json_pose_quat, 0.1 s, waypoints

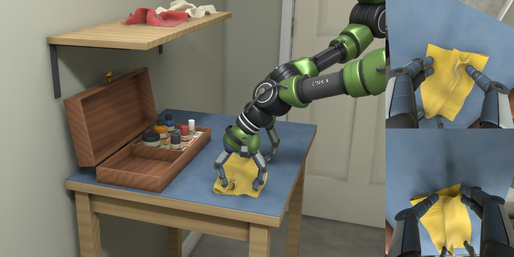R 323 -30 21, 1 0 -100, -100 3 -1, 40, tips 0 -29 146, 12 28 147, -12 28 146. L 327 172 22, 0 -1 -100, 98 21 0, 60, tips 0 39 146, 12 -38 147, -12 -38 147. Base. Camera 92 1270 559, 30 -90 -33, -95 -31 0
{"right": {"position": [0.323, -0.030, 0.021], "rotation": [0.002, -0.696, 0.718, -0.002], "gripper": 0.040, "thumb": [0.000, -0.029, 0.146], "index": [0.012, 0.028, 0.147], "middle": [-0.012, 0.028, 0.146]}, "left": {"position": [0.327, 0.172, 0.022], "rotation": [0.002, 0.630, 0.777, -0.002], "gripper": 0.060, "thumb": [0.000, 0.039, 0.146], "index": [0.012, -0.038, 0.147], "middle": [-0.012, -0.038, 0.147]}, "base": [0.000, 0.000, 0.000]}

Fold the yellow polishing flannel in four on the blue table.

{"right": {"position": [0.323, -0.031, 0.032], "rotation": [0.000, -0.696, 0.718, 0.004], "thumb": [0.000, -0.030, 0.145], "middle": [-0.012, 0.029, 0.147]}, "left": {"position": [0.330, 0.173, 0.023], "gripper": 0.039, "thumb": [0.000, 0.027, 0.146], "index": [0.012, -0.026, 0.147], "middle": [-0.012, -0.026, 0.147]}}
